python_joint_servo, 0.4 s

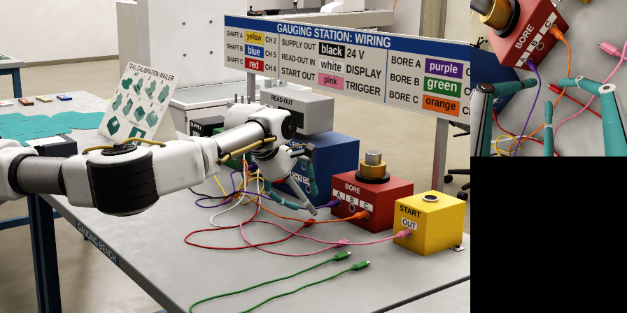R joints 118 61 -100 88 -88 52 6, 780 -269 912, 62 23 -75, -69 -29 -66, 45, tips 0 -30 200, 25 14 199, -25 14 199. Torso joints 184. Base. Camera 61 -1521 1447, 38 88 -28, 92 -40 -1
arm.servo_j([2.051, 1.064, -1.742, 1.540, -1.545, 0.909, 0.113])
arm.gripper.move(0.045)
arm.move_thumb(0.000, -0.030, 0.200)
arm.move_index(0.025, 0.014, 0.199)
arm.move_middle(-0.025, 0.014, 0.199)
torso.move(0.184)
base.move(0.000, 0.000, 0.000)

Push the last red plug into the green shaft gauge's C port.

arm.servo_j([2.046, 1.057, -1.728, 1.476, -1.415, 1.036, -0.075])
arm.gripper.move(0.044)
arm.move_thumb(0.000, -0.029, 0.200)
arm.move_index(0.025, 0.015, 0.199)
arm.move_middle(-0.025, 0.015, 0.199)
